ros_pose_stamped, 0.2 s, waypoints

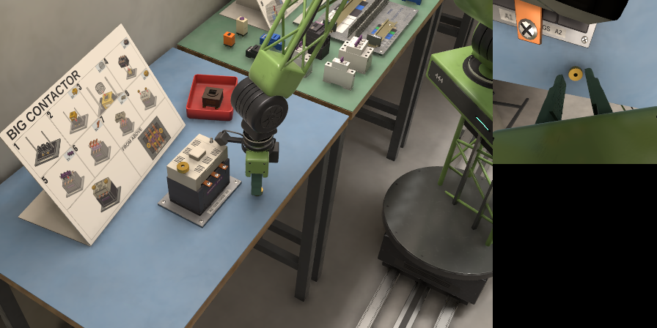R 819 169 24, 0 0 -100, -38 -93 0, 35. Base. Camera 1154 1017 1024, -24 -66 -71, -94 34 1
pose: {position: {x: 0.8194, y: 0.1693, z: 0.0245}, orientation: {x: -0.982, y: 0.191, z: -0.001, w: 0.001}}
gripper: {position: 0.0347}
base: {forward: 0.0000, left: 0.0000, turn_left: 0.000}

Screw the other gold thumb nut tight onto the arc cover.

pose: {position: {x: 0.8190, y: 0.1692, z: 0.0239}, orientation: {x: -0.982, y: 0.189, z: 0.000, w: 0.001}}
base: {forward: -0.0001, left: -0.0002, turn_left: 0.000}
